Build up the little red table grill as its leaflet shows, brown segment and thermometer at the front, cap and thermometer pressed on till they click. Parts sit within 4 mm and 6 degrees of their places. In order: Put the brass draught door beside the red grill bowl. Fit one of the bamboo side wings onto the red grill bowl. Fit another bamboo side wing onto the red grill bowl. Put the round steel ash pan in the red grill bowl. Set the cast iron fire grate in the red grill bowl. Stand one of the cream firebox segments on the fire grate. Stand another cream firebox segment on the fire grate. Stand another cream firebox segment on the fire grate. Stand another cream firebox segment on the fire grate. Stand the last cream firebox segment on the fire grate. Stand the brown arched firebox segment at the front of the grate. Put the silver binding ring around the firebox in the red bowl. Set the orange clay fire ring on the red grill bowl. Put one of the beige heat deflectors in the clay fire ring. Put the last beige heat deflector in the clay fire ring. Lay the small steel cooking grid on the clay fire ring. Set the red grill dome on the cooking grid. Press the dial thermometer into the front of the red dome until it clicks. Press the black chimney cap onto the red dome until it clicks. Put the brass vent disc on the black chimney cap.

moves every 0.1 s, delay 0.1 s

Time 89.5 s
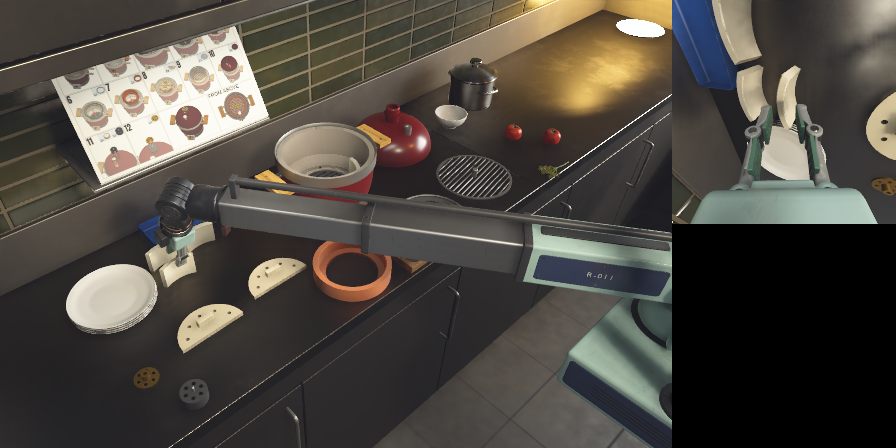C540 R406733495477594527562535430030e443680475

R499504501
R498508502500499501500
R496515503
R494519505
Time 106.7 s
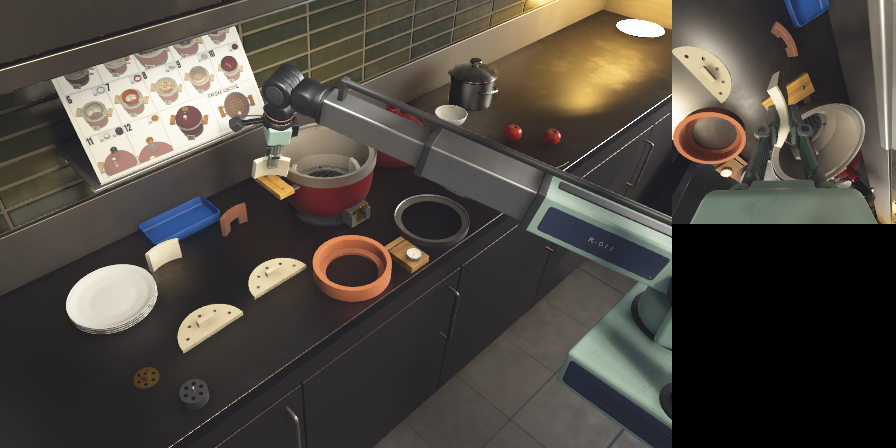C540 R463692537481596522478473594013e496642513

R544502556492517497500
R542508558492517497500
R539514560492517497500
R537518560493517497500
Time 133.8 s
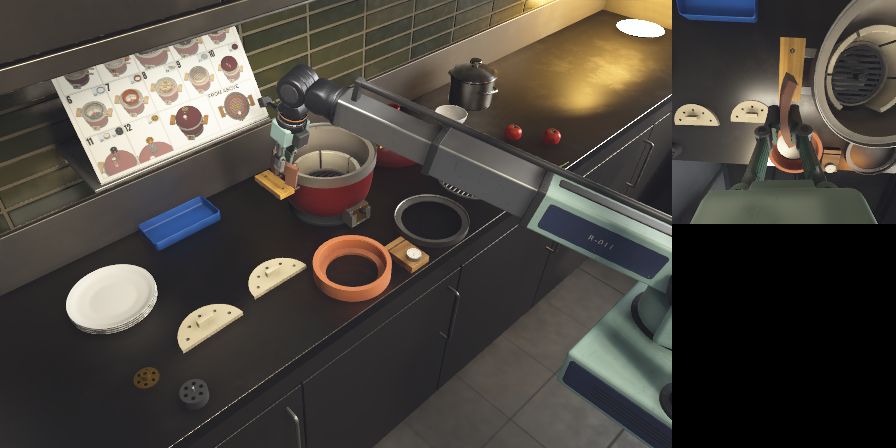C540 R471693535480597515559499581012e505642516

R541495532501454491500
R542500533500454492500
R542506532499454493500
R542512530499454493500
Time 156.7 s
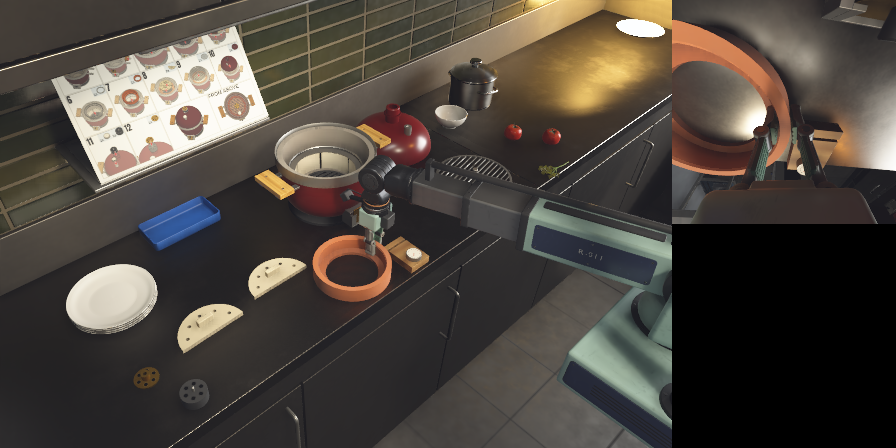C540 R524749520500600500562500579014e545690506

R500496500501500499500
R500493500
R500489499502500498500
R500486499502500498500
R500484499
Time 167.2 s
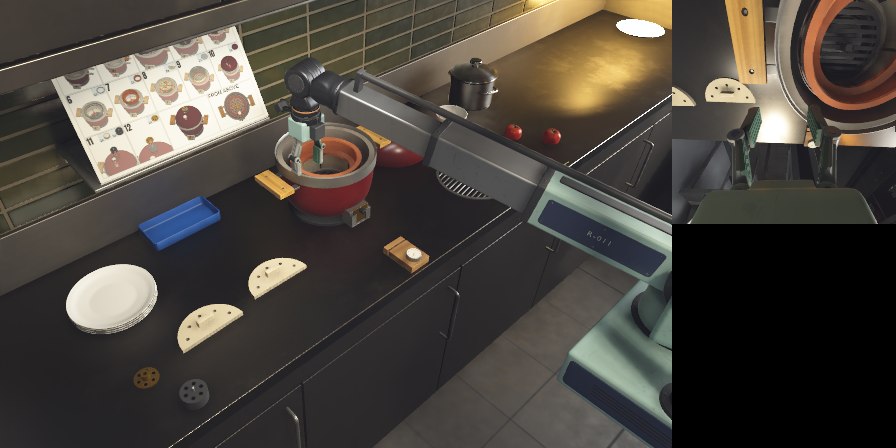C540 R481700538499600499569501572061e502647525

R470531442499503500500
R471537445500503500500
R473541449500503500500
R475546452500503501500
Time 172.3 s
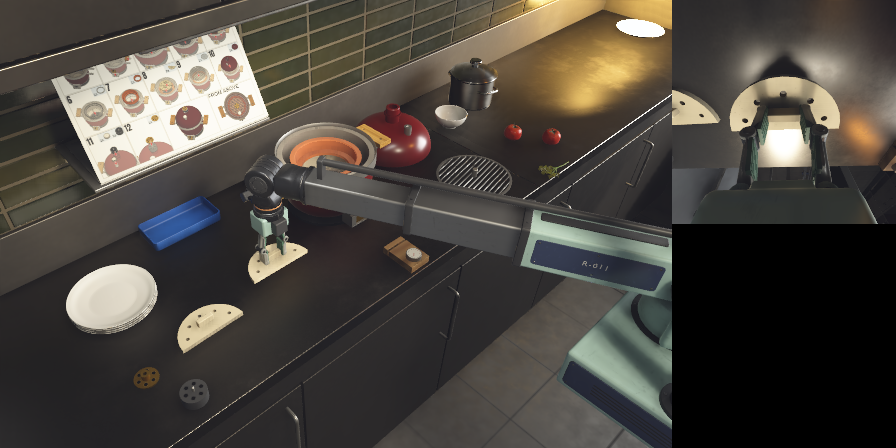C540 R462734501500600500574500567039e485680492

R518439529
R520441533500501500500
R521445537
R523448541500501500500
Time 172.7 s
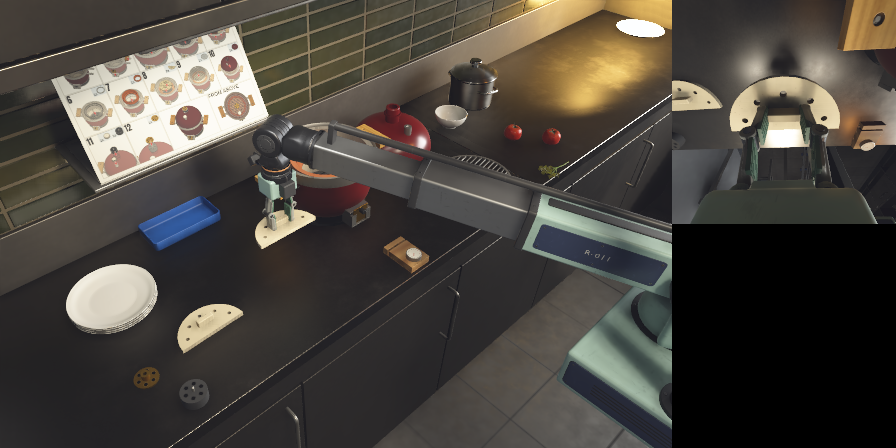C540 R468715510500600500575500567039e490662500

R524453546500501500500
R524460551
R524467555
R523476560
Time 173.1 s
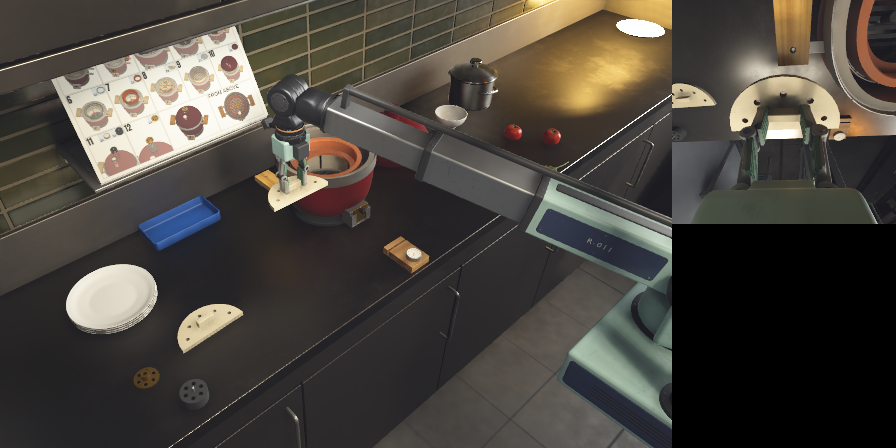C540 R475700525500600499575501566039e497648512

R523484564
R521493566
R519499567
R515505567501499500500
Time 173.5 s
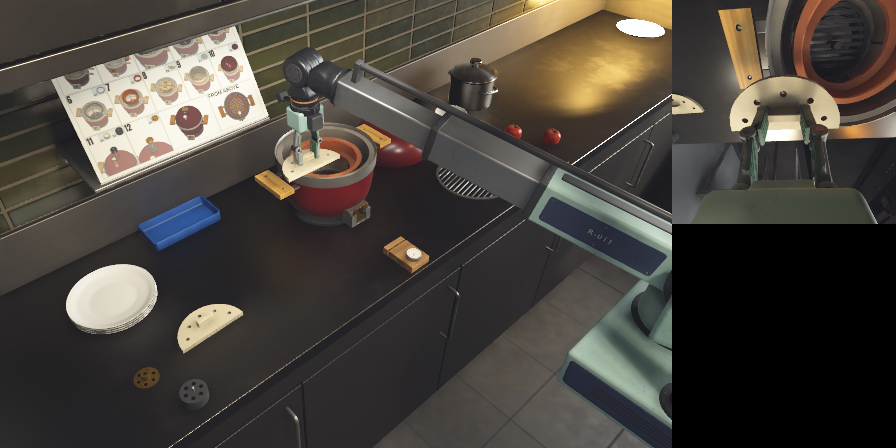C540 R483695548500600499575501566039e503643535

R513509568
R510513567
R508516564
R505519552500499500500
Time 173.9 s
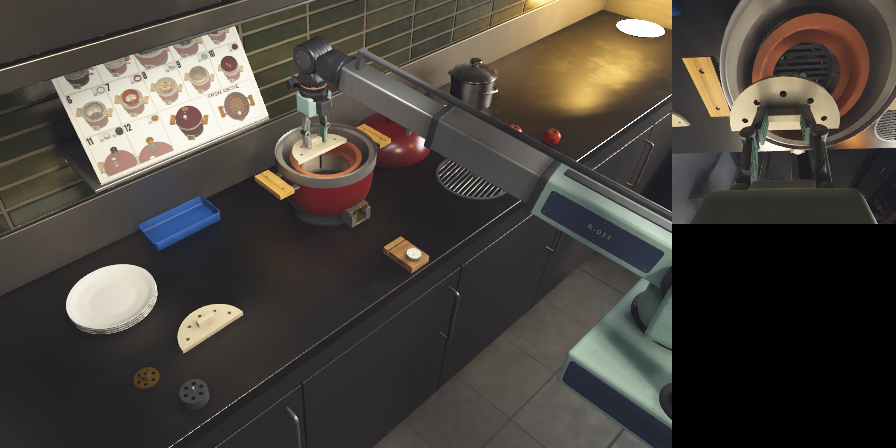C540 R486698568500600500575500566039e506645550

R503522539
R501524522
R500523511
R500518503
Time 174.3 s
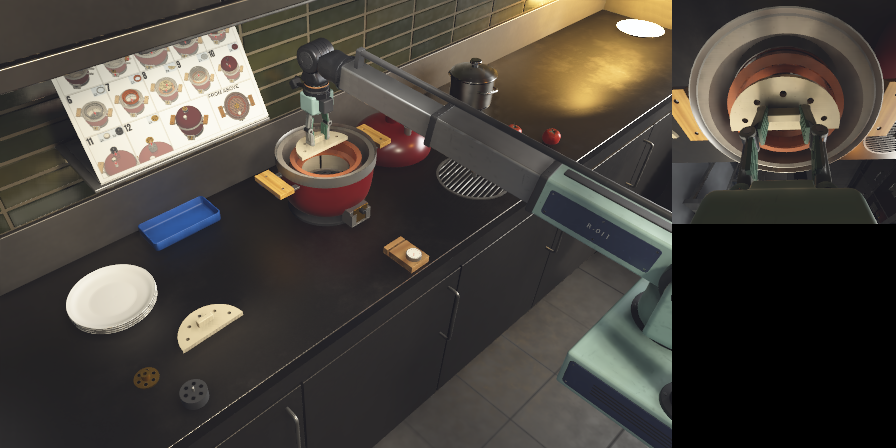C540 R487706580500600499574500567039e506651564

R500512501
hold
hold
hold
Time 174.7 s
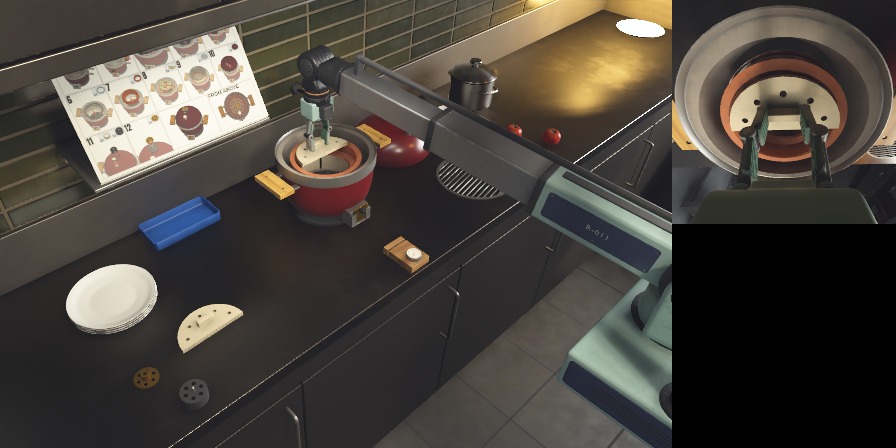C540 R487710581500600500574500567039e506656564

hold
R500500499
R499501499500500499500
R499502499
R499504499
R500505500
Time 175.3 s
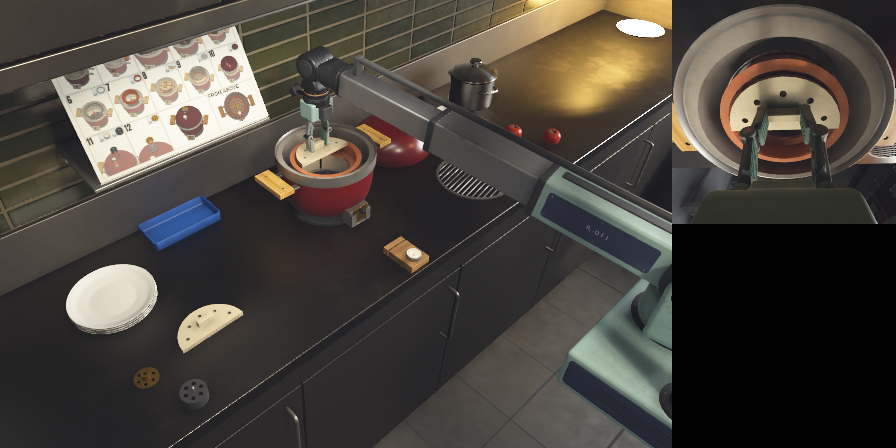C540 R487710580501600500574500567039e505656564

R500506500
R500506500
R500506500
R500505500
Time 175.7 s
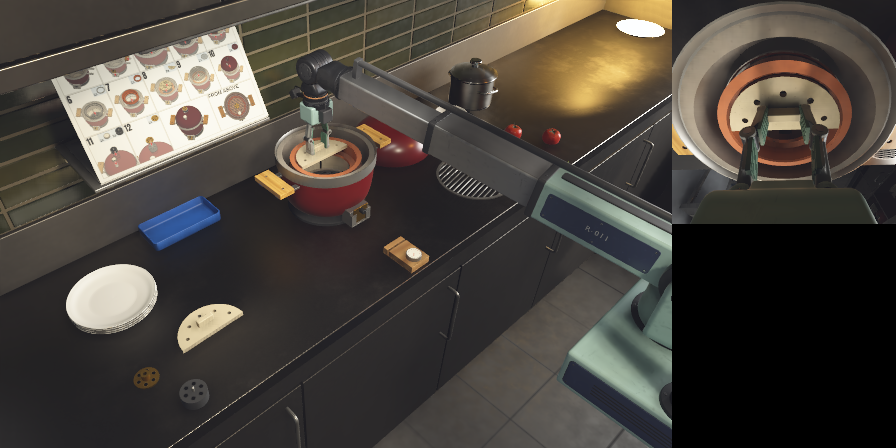C540 R487713580501600500574500567039e505658564

R500505500
R500506500
R500506500
R500506500
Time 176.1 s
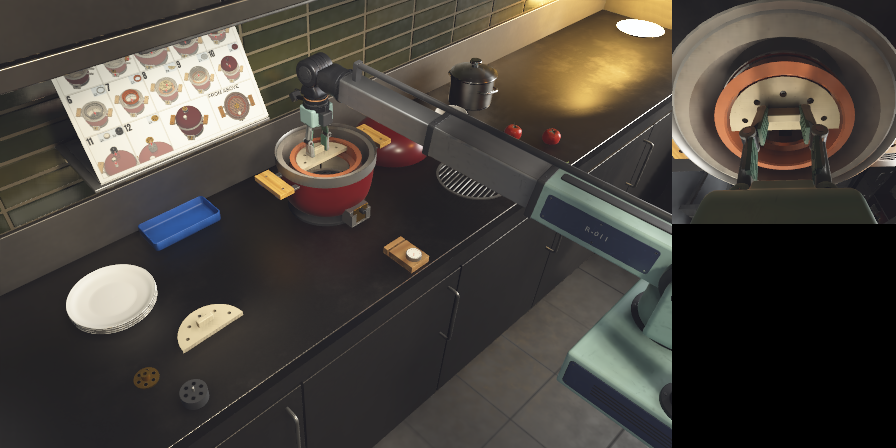C540 R487715580501600500574500567039e505660564

R500506500
R500506500
R500506500
R500506500
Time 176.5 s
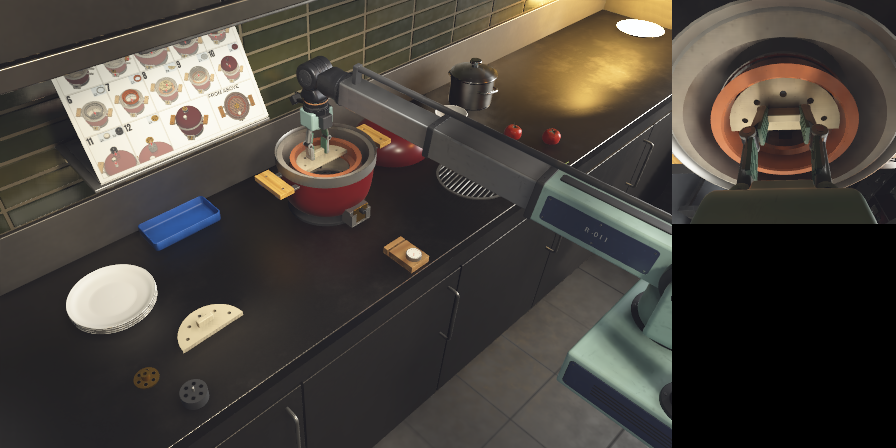C540 R487717580501600500574500567039e505662564

R501505499
R501504499
hold
R500499500500500500500
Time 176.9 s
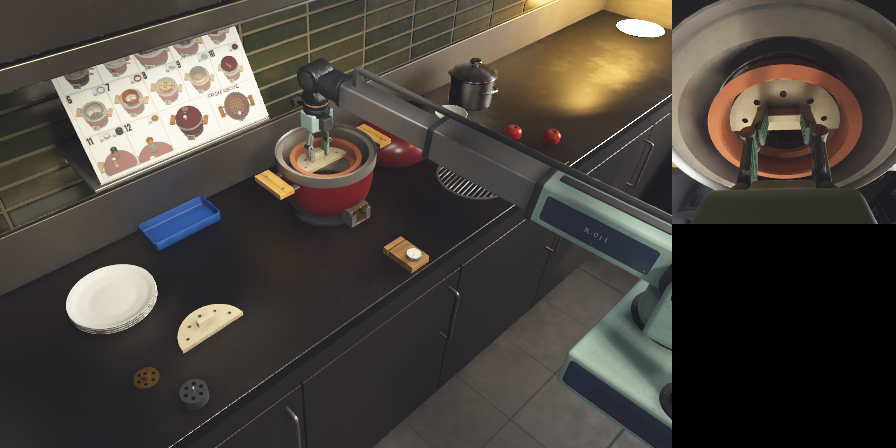C540 R487718580500600500574500567039e506663564

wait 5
R500500500500500500514
hold
hold
hold
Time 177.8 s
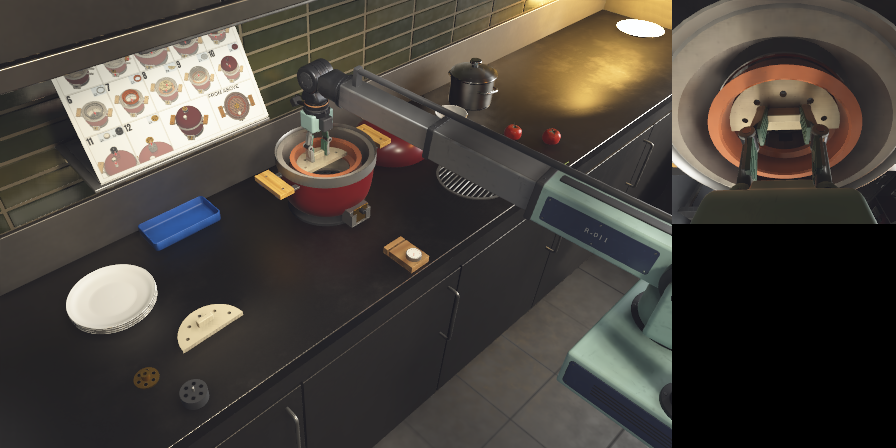C540 R487718580500600500574500567053e505663564

hold
R500495500
R500489500
R500481498
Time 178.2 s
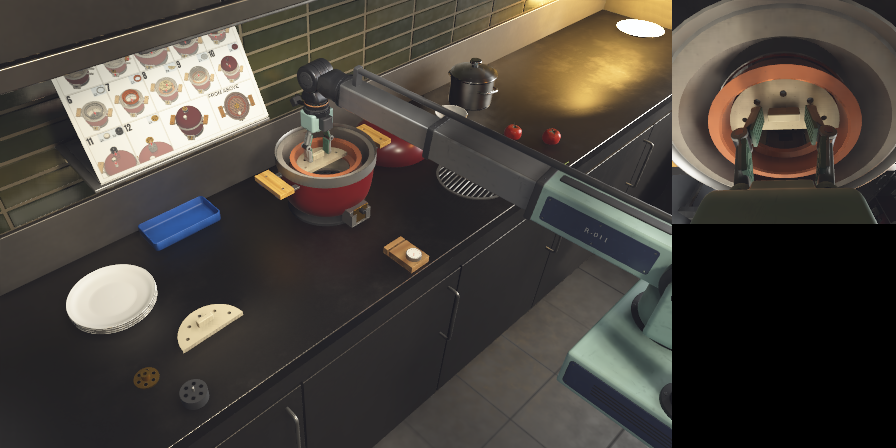C540 R487718580500600500574500567053e505663564

R501477496501501500500
R500475486501504500500
R500475473500509500500
R499476457500514500500
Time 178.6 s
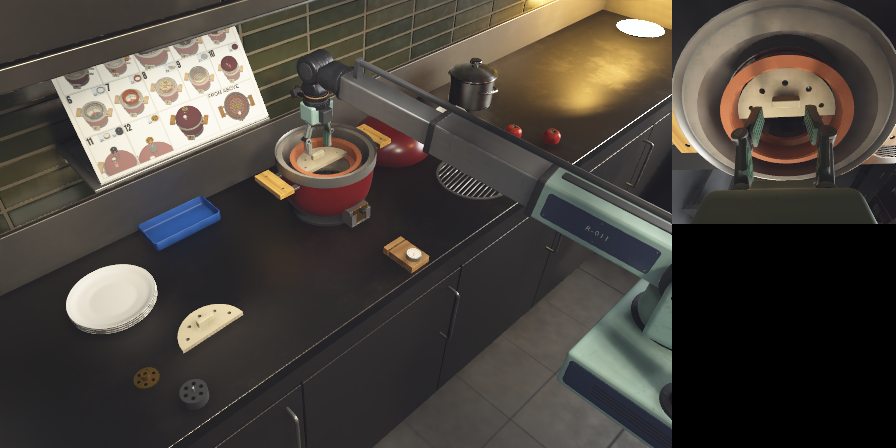C540 R487710578500600500576500565053e506657563

R497478445500518500500
R494482437500521500500
R490485433500522500500
R485490432500523500500
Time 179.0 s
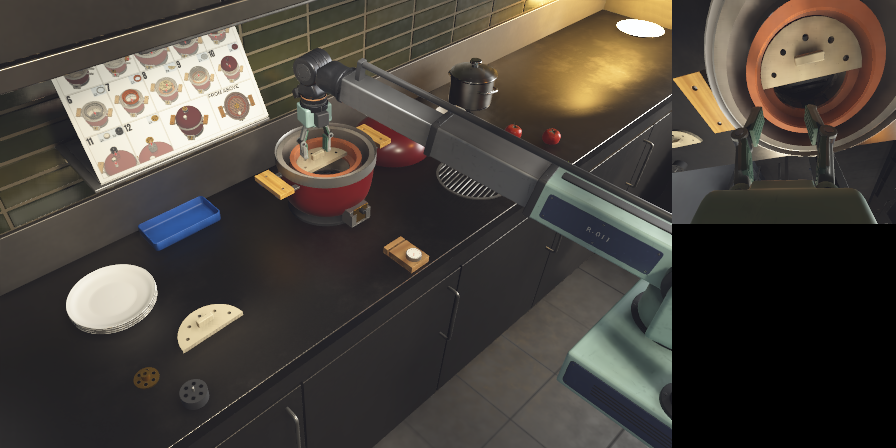C540 R486703560500600500587500549053e506651548

R480495433500524500500
R474501434500524500500
R470505436500523500481
R467509438500523500500
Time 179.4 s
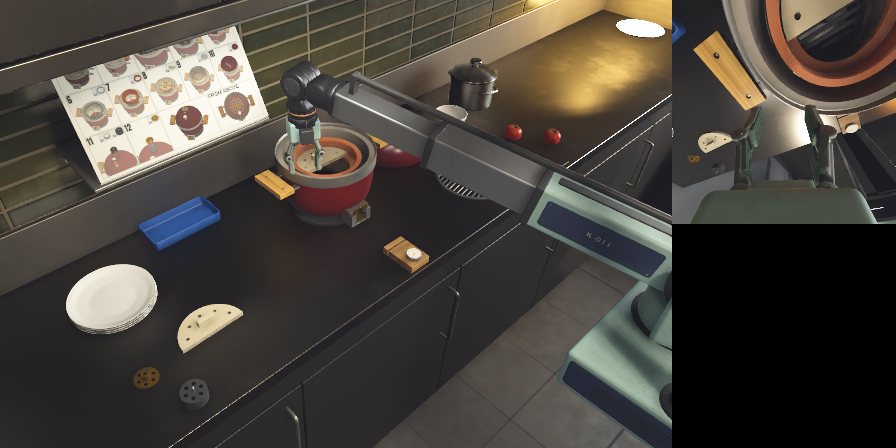C540 R479702539500600501597499524053e501649528

R465513440499523500500
R463516441499522500500
R462519443500522500500
R461520443500522500500
